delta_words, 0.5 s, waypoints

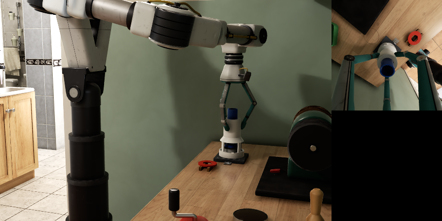R 219 272 1340, 0 100 0, -99 0 14, 48, tips 0 -29 198, 28 16 199, -25 15 199. Camera 384, 0 16 99, 100 0 0

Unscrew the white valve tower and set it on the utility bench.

R left 1 up 2 near 1 ccw 78 close 15t500537487i454469478m546478480
